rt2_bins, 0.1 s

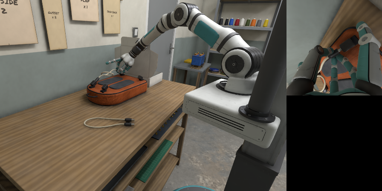R 853 7 132, 49 42 -77, -87 12 -49, 12, tips 0 -16 146, 89 -29 145, 7 11 146, -8 11 145, -100 -33 140. Base. Camera -124 715 452, 65 -65 -39, -69 -72 5

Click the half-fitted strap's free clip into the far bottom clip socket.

0 128 126 127 128 128 128 255 128 128 128 128 128 128 128 128 128 128 128 128 128 128 128 128 128 128
